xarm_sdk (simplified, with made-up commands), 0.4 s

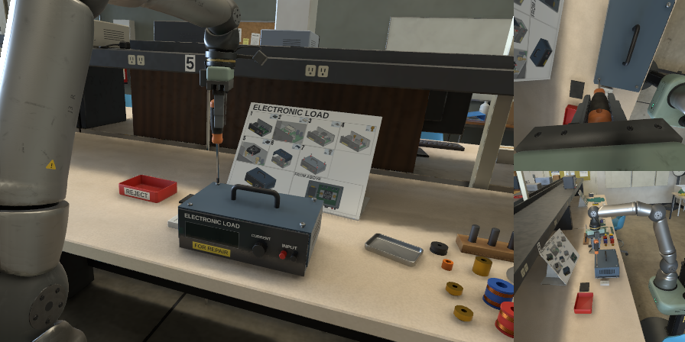R 525 -49 257, 0 0 -100, -96 -28 0, 31. Base. Camera -194 -362 388, 91 28 -30, 31 -95 6
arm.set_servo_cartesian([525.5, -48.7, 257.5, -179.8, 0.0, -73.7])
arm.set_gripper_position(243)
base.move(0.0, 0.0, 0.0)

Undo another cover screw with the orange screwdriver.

arm.set_servo_cartesian([527.8, -48.2, 255.5, -179.7, 0.0, -18.7])
arm.set_gripper_position(168)
base.move(-0.1, 0.0, 0.0)
